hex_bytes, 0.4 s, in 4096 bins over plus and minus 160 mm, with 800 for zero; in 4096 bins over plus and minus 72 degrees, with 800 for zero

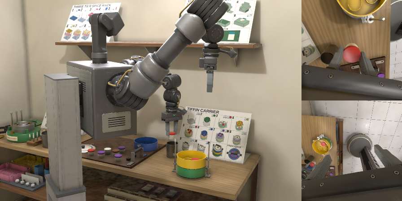R 236 200 1327, 0 100 0, -20 0 -98, 110. L 115 528 1795, 0 100 0, -83 0 -55, 41. Camera 715, 0 19 98, 100 0 0

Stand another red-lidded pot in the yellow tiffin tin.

800800800800800800000C697477E37F27FB7ADB66
